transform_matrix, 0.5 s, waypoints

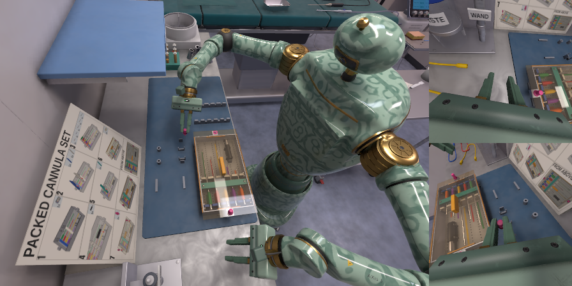R 579 -149 111, 31 71 -64, 92 -40 1, 12. L 580 293 120, 61 -33 -72, -47 -88 1, 28. Base. Camera 698 327 727, -27 -51 -82, -93 36 9
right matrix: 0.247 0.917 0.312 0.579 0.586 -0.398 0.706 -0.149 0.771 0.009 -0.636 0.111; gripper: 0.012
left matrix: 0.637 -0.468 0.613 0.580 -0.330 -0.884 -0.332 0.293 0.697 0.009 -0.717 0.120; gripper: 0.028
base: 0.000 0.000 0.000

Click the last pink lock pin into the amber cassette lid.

right matrix: 0.201 0.949 0.244 0.469 0.607 -0.316 0.729 -0.143 0.768 0.002 -0.640 0.110; gripper: 0.000
left matrix: 0.637 -0.467 0.613 0.580 -0.330 -0.884 -0.331 0.293 0.697 0.008 -0.717 0.120
